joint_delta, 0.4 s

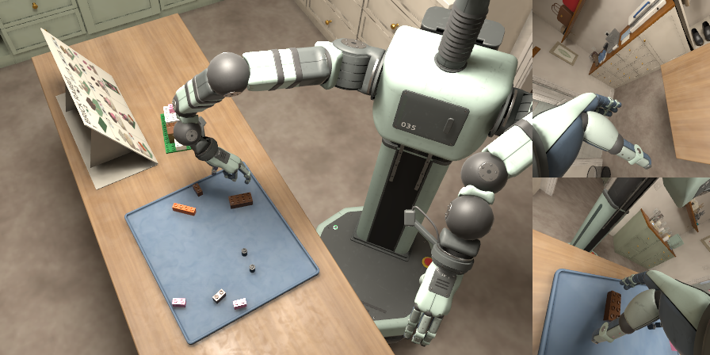R joints 113 39 -48 93 -61 -43 -129, 259 -447 81, 0 1 -100, -19 98 1, 81, tips 13 -8 104, 20 87 105, 6 87 105, -9 34 55. L joints 152 4 31 94 32 -22 -2, 572 91 390, 0 0 -100, -100 0 0, 81, tips 13 10 103, 18 -89 104, 3 -89 105, -11 -90 102. Torso joints 793. Base. Camera 996 -12 1280, -53 -23 -82, -41 91 0

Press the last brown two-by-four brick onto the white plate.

R425347534511513506381500t500500500i500500500m500500500r500500500 L502499501501501500501500 B500500500
